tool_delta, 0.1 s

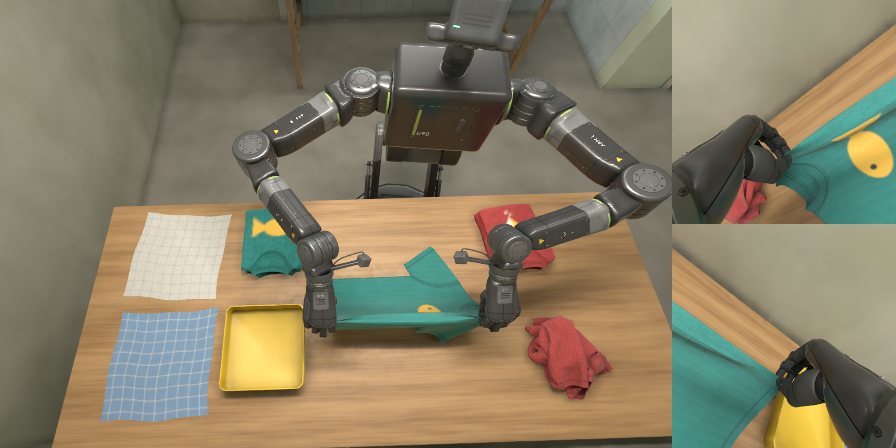R -27 921 162, 0 100 -8, 3 -8 -100, 0, tips 16 47 121, 21 61 126, 3 56 124, -12 53 122, -27 55 110. L 359 921 174, 0 100 -8, -3 8 100, 0, tips 15 -46 122, 18 -60 125, 5 -57 125, -13 -54 122, -28 -56 109. Base. Camera 1074, -1 91 42, 100 1 0

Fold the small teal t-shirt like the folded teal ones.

R499506476497500500500t503523487i499480492m501493497r500500500l500500500 L499493475503500500501t504476487i502519493m500507497r500500500l500499500
